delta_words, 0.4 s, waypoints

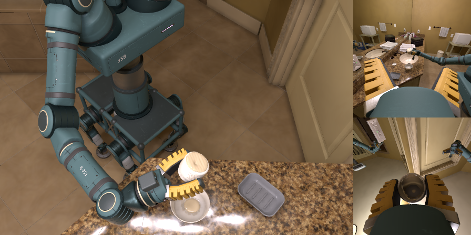R 45 641 304, 88 -38 29, -31 0 95, 49. L 309 421 739, -55 7 -83, -83 11 55, 87. Camera 890, 1 82 57, 100 -2 0

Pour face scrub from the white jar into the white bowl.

R up 71 away 2 tipleft 1 close 10 L left 1 away 1 tipaway 0 open 1
